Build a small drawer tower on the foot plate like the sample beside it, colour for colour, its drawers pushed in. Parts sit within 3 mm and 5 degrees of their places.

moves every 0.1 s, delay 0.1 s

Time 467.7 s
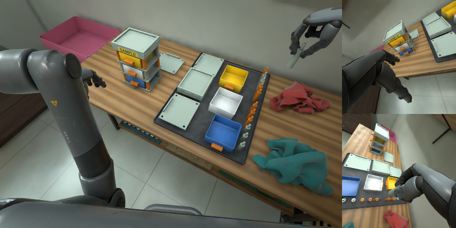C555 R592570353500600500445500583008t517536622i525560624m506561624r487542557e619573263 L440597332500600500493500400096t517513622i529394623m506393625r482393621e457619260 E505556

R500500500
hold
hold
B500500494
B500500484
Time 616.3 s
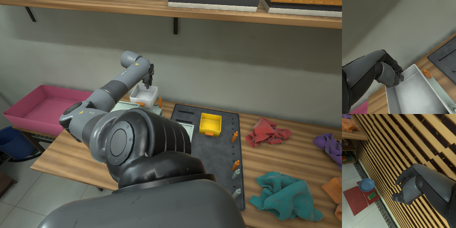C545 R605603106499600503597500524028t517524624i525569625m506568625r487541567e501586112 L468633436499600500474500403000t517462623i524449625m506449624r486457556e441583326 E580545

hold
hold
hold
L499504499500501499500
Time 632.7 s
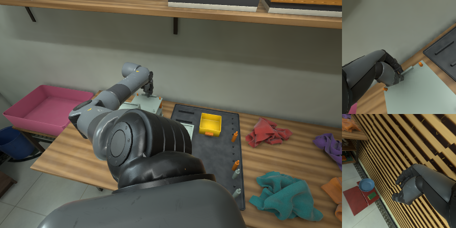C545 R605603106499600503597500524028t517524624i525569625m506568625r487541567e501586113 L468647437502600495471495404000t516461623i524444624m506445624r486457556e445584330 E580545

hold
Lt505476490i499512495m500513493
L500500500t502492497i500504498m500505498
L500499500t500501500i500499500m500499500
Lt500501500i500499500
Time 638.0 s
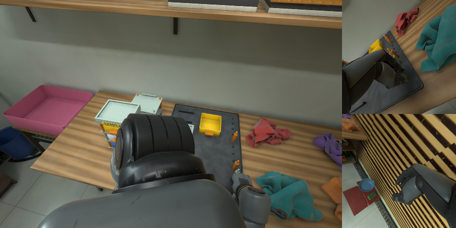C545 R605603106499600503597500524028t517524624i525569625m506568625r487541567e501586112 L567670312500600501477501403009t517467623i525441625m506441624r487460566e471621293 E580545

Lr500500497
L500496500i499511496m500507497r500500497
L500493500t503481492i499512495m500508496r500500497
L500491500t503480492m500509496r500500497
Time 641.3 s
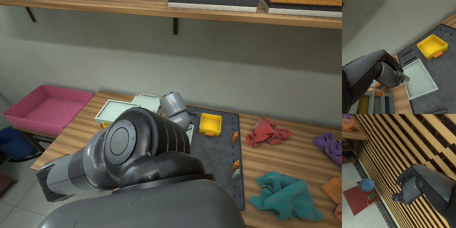C545 R605603106499600503597500524028t517524624i525569625m506568625r487541567e501586113 L504636381499600502489502401008t517465623i525441624m506441624r486457557e436598293 E580545

L465488538501498500500e499497510
L465487538501497500500e504502511
L466486538501497501500e505502514
L466487538
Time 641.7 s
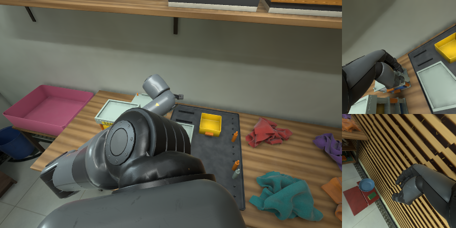C545 R605603106499600503597500524028t517524624i525569625m506568625r487541567e501586112 L489630398499600502493502400008t517465623i525441624m506441624r486457557e437597298 E580545

L466487539501498500500
L465487538501497500500
L465486538
L465487538501498501500
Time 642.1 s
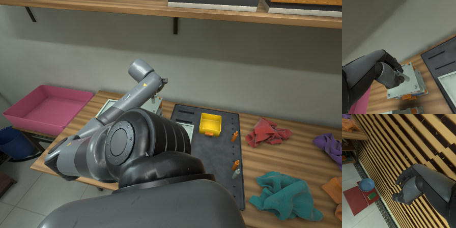C545 R605603106499600503597500524028t517524624i525569625m506568625r487541567e501586112 L473625415499600503496503400008t517465623i525441624m506441624r486457557e436592308 E580545

L466489538
L466492538501498500500
L468499535501498500500
L472507530501498500500
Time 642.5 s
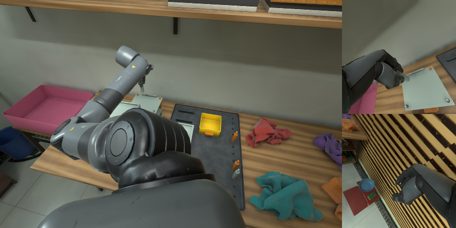C545 R605603106499600503597500524028t517524624i525569625m506568625r487541567e501586112 L459622431499600503498503400008t517465623i525441624m506441624r486457557e438587318 E580545

L479516523
L486521515501499501500
L493520508
L497516503500499501500
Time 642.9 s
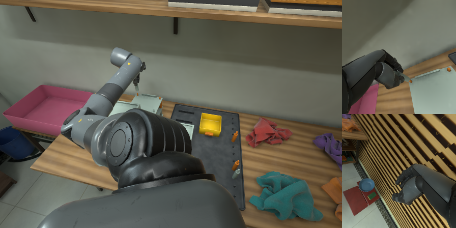C545 R605603106499600503597500524028t517524624i525569625m506568625r487541567e501586112 L452629439498600503500503400008t517465623i525441624m506441624r486457557e442587323 E580545

L500509500
hold
hold
hold
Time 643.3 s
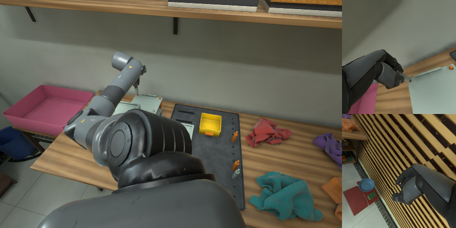C545 R605603106499600503597500524028t517524624i525569625m506568625r487541567e501586112 L452631439498600503500503400008t517465623i525441624m506441624r486457557e442587324 E580545

hold
L500501500
L500502499
L500503499
L501504500
L500506500
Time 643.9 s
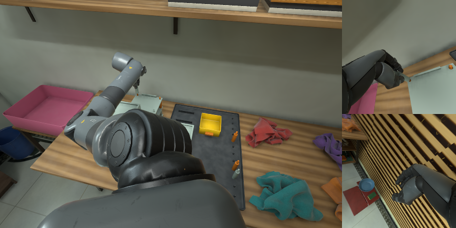C545 R605603106499600503597500524028t517524624i525569625m506568625r487541567e501586112 L452632439498600503500503400008t517465623i525441624m506441624r486457557e443588323 E580545

L500506500
L500505500
L500505499
L500506499
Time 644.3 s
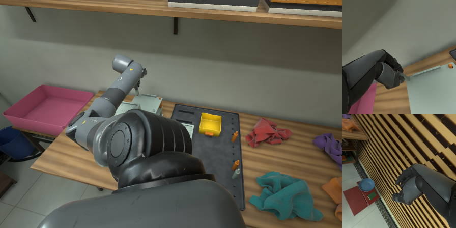C545 R605603106499600503597500524028t517524624i525569625m506568625r487541567e501586112 L452635439498600503500503400008t517465623i525441624m506441624r486457557e443589323 E580545

L500506500
L500504500t505475490i499516494
hold
hold
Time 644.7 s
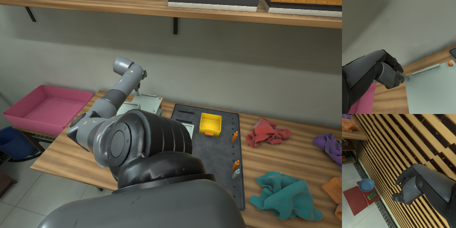C545 R605603106499600503597500524028t517524624i525569625m506568625r487541567e501586112 L452637439498600503500503400008t517465623i525440625m506441624r486457557e443590323 E580545

L500500500t504478491i499515494m500510495
Lt501490497i499507498m500505498
L500499500t499500500i500499500m500499500
Lt500501500
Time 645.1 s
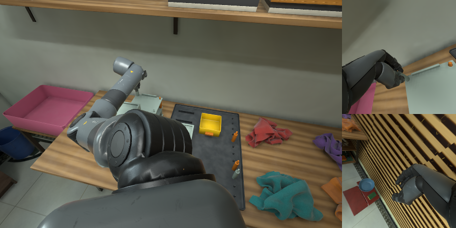C545 R605603106499600503597500524028t517524624i525569625m506568625r487541567e501586112 L452637439498600503500503400009t517466623i525440625m506441624r486457557e443589323 E580545

L500498500t500501500i500498500m500498500
L500496500t500502500i500498500m500498500
L500487500t500503500i500497500m500496500
L501478500t500510500i501490499m500489500r500502504e493490500
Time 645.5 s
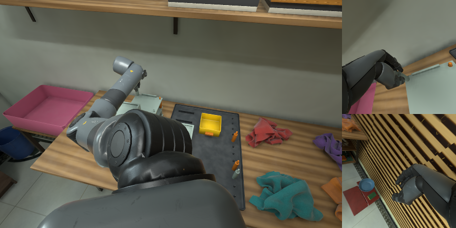C545 R605603106499600503597500524028t517524624i525569625m506568625r487541567e501586112 L452635438498600503500503400014t517468623i525437625m506438624r486457557e443589323 E580545

L502474499500501500500t500511500i501489499m500489500r500501505
L505475498500502500500r500501505
L515483494500504500500i500496500r500501506
L526492490500505500500
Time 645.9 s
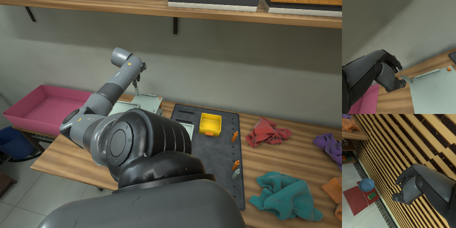C545 R605603106499600503597500524028t517524624i525569625m506568625r487541567e501586112 L454625438498600504498504400035t517479623i526426624m506427624r487459562e440585323 E580545

L536502485500507500500r500501504
L544508481500508500500
L547511480499509500500
L547512480499510499500
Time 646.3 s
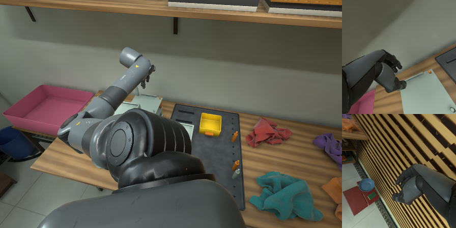C545 R605603106499600503597500524028t517524624i525569625m506568625r487541567e501586112 L470626431498600504487504401037t517480623i526426624m506427624r487460566e440589319 E580545

L548513480499511499500
L548513480499511500500
L548512480500511500500
L547512480500511500500e506505501
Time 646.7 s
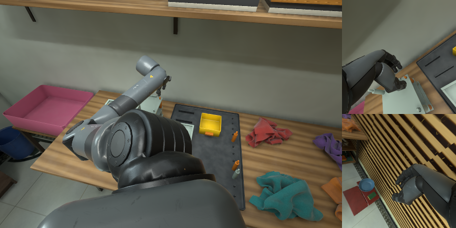C545 R605603106499600503597500524028t517524624i525569625m506568625r487541567e501586112 L492631422499600504471503404037t517480623i526426624m506427624r487460566e443594318 E580545

L547512480499511499500
L547512481499512499500
L548512480499512500500
L547512480500511500500
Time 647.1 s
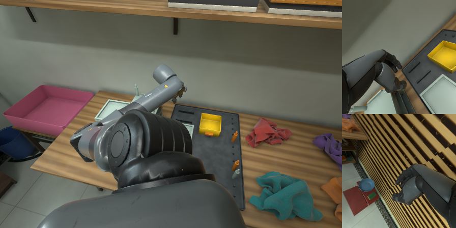C545 R605603106499600503597500524028t517524624i525569625m506568625r487541567e501586112 L515638412499600503453502412037t517480623i526426624m506427624r487460566e447597320 E580545

L547512481500511500500
L548512480499512500500
L548512480499512500500
L547512480500511499500
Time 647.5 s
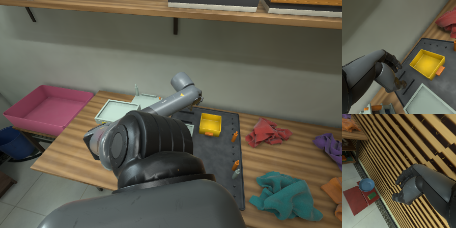C545 R605603106499600503597500524028t517524624i525569625m506568625r487541567e501586113 L534642404499600503440502420037t517480623i526426624m506427624r487460566e454600323 E580545

L547512480500511499500
L547512480499511500500
L547512480499511500500
L547512480500510500500
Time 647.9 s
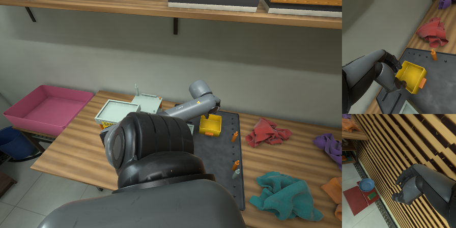C545 R605603106499600503597500524028t517524624i525569625m506568625r487541567e501586113 L555647396500600502428501431037t517480623i526426624m506427624r487460567e464603328 E580545

L548512480500510500500
L547512481500509500500
L542513482500508499500
L535515485500507499500
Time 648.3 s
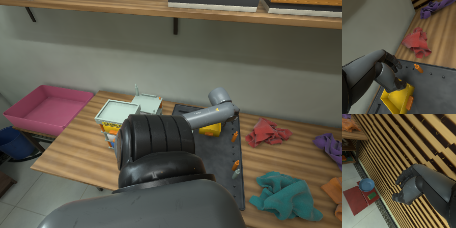C545 R605603106499600503597500524028t517524624i525569625m506568625r487541567e501586112 L575653387500600502418501442037t517480623i526426624m506427624r487460567e477607331 E580545

L523516490500505500500
L512514494500503500500
L504508497
L501502500
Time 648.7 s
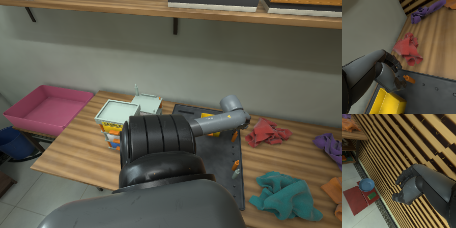C545 R605603106499600503597500524028t517524624i525569625m506568625r487541567e501586112 L584659383500600502415501448037t517480623i526426624m506427624r487460567e482608331 E580545

hold
hold
hold
L500511500t500495500i500505500m500505500
L500522500t500490500i499510500m500510500
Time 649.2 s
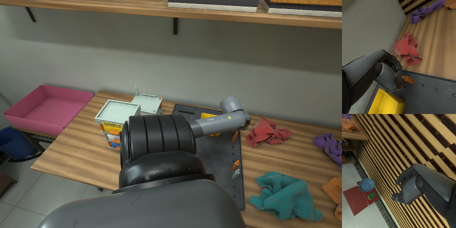C545 R605603106499600503597500524028t517524624i525569625m506568625r487541567e501586112 L584660383500600502415501448037t517480623i526426624m506427624r487460567e483609330 E580545

L500525500t500489500i499511500m500511500
L500521501t500490500i499511500m500511500
L499514500t500492500i500504500m500504500
L499507500t500498500i500504500m500504500
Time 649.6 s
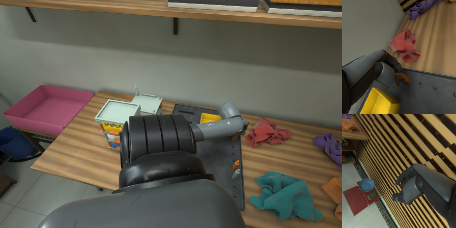C545 R605603106499600503597500524028t517524624i525569625m506568625r487541567e501586112 L584670383500600502415501448012t517468623i525439625m506440624r487460567e485610328 E580545

Lt500497499i500502499m500502499
Lt502485494i499509497m500508496r500500498
Lt503472488i499514495m500513494r500500497
Lt504469486i499516494m500514493
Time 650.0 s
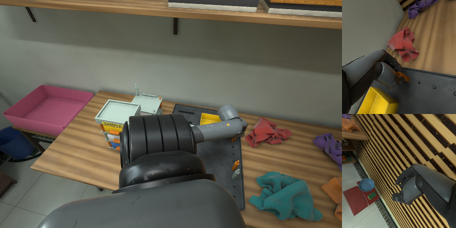C545 R605603106499600503597500524028t517524624i525569625m506568625r487541567e501586113 L584671383500600502415501448009t517466623i525440624m506441624r487460566e485611328 E580545

L500497500i499517493m500515493r500500497
L500493500r500500497
L500490500
L500490500r500500497
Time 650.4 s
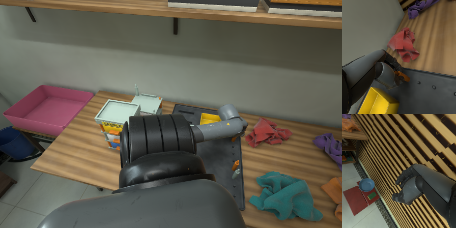C545 R605603106499600503597500524028t517524624i525569625m506568625r487541567e501586112 L584669383500600502415501448008t517465622i525440624m506441624r487460562e484610329 E580545

L500494500499501500500
hold
L500500500500500500500r500499498
L500500500
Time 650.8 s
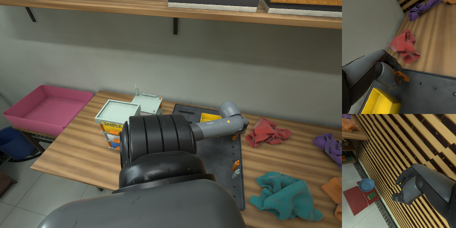C545 R605603106499600503597500524028t517524624i525569625m506568625r487541567e501586112 L584667383500600502414501448008t517465622i525440624m506441624r487460559e484610329 E580545

hold
Lt504472488r500499498
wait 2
L498490500
L494479501500501500500
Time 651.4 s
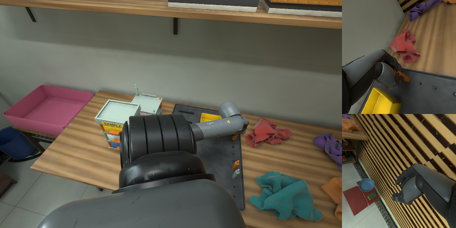C545 R605603106499600503597500524028t517524624i525569625m506568625r487541567e501586112 L584665383500600502414501448008t517465622i525440624m506441624r487458556e483609330 E580545

L485472504500503500500e480487510
L474472506500504500500t504473488i499516494m500514493r500499500e471484510
L464474508500504499500e464482505
L456477509500504500500
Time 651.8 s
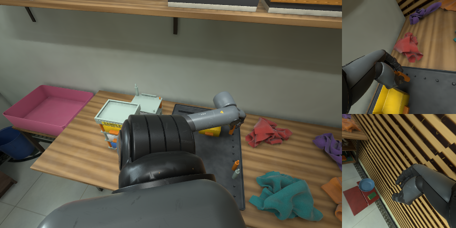C545 R605603106499600503597500524028t517524624i525569625m506568625r487541567e501586112 L573653386501600502412502453008t517465622i525440624m506441624r486457556e471603333 E580545

L452481510500505500500
L451484511500505500500t504474489
L451486511500505500500
L451487511499505500500
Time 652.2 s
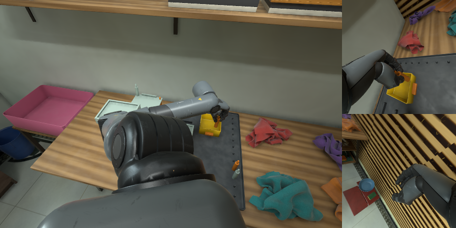C545 R605603106499600503597500524028t517524624i525569625m506568625r487541567e501586112 L552646390501600503409502459008t517465623i525440624m506441624r486457556e454593331 E580545

L451486511499505500500t504475489
L451486511500505500500m500513494
L450487511500506500500
L450487511500506500500
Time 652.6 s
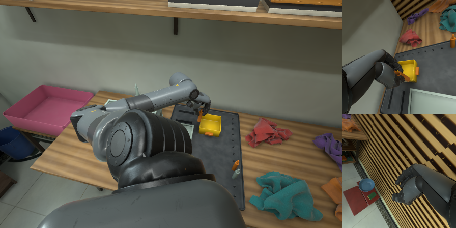C545 R605603106499600503597500524028t517524624i525569625m506568625r487541567e501586112 L530640395502600502406503467008t517465623i525440624m506442624r486457556e442584326 E580545

L450486511500506500500e485496484
L450486511500506500500e491507482
L451487511500505500500e497512485
L451487511500505500500e497506490
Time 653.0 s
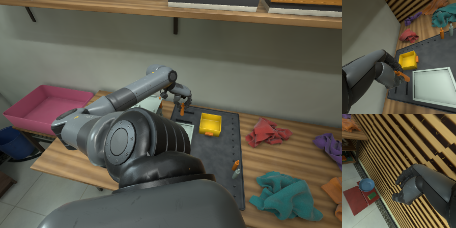C545 R605603106499600503597500524028t517524624i525569625m506568625r487541567e501586112 L506633400503600503403504476008t517465623i525440624m506442624r486457556e437585319 E580545

L451487511499506500500e496498495
L451487511499506500500e501502498
L450487511500506500500e501501501
L451488511500505500500
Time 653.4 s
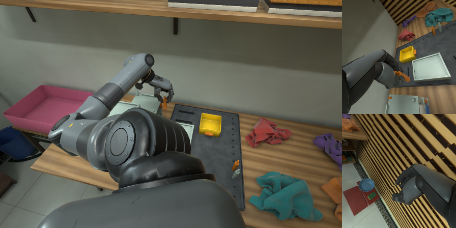C545 R605603106499600503597500524028t517524624i525569625m506568625r487541567e501586112 L486628404504600503401504484008t517465623i525440624m506442624r486457556e437585317 E580545

L451487511500505500500
L450487511500505501500
L450489511500505501500e506493514
L451492511500505500500e508493517
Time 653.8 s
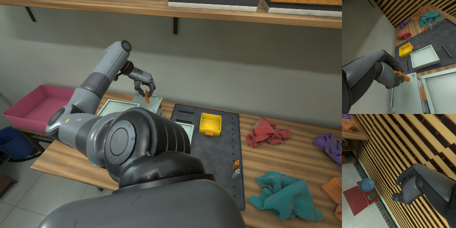C545 R605603106499600503597500524028t517524624i525569625m506568625r487541567e501586113 L464622409504600502400504492008t517465623i525440624m506442624r486457556e437581322 E580545

L455500510500504500500
L460507509500503501500t503476490i499515494
L470515507500503501500
L480521504500503501500
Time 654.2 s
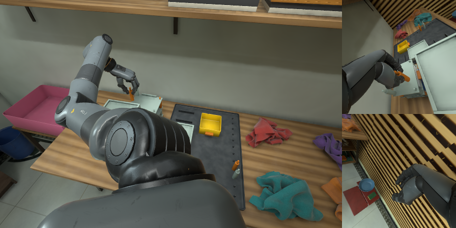C545 R605603106499600503597500524028t517524624i525569625m506568625r487541567e501586112 L447625413505600502400505497008t517465623i525440624m506442624r486457556e441576330 E580545

L490520502
L496515501500501501500
L499508500
hold
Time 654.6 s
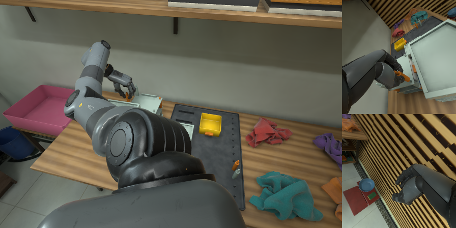C545 R605603106499600503597500524028t517524624i525569625m506568625r487541567e501586112 L444631413504600502400504500008t517465623i525440624m506442624r486457556e443576333 E580545

L500500500
hold
hold
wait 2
L500500500
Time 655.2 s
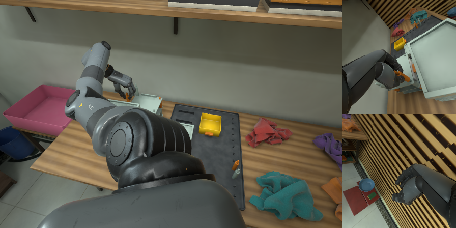C545 R605603106499600503597500524028t517524624i525569625m506568625r487541567e501586112 L444632413504600502400504499008t517465623i525440624m506442624r486457556e443576333 E580545

L500502501
L500504501
L500505501
L500505501
L500505500
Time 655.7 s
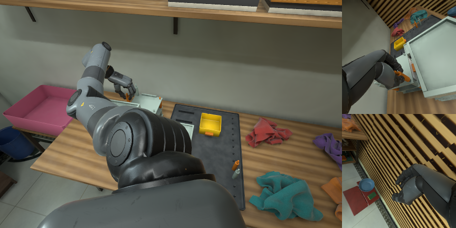C545 R605603106499600503597500524028t517524624i525569625m506568625r487541567e501586112 L444633414504600502400504499008t517465623i525440624m506442624r486457556e445576334 E580545

L500505500
L500505500
L500505500
L500505500
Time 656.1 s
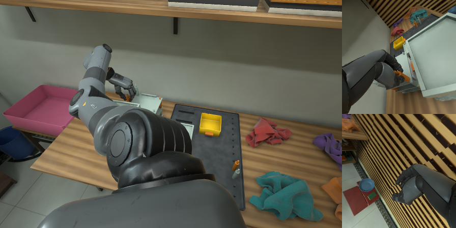C545 R605603106499600503597500524028t517524624i525569625m506568625r487541567e501586112 L444636414504600502400504500008t517465623i525440624m506442624r486457556e445577335 E580545

L500504500
hold
hold
Lt501487496i499508497m500507497
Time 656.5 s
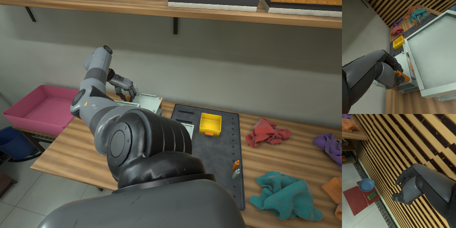C545 R605603106499600503597500524028t517524624i525569625m506568625r487541567e501586113 L444637414504600502400504499008t517465623i525440624m506442624r486457556e446577335 E580545

L500500500t500499500i500501500m500501500
L500499500t500501500i500499500m500499500
Lt500501500i500498500m500498500
L500499500t500501500i500498500m500498500
L500496500t500502500i500497500m500497500
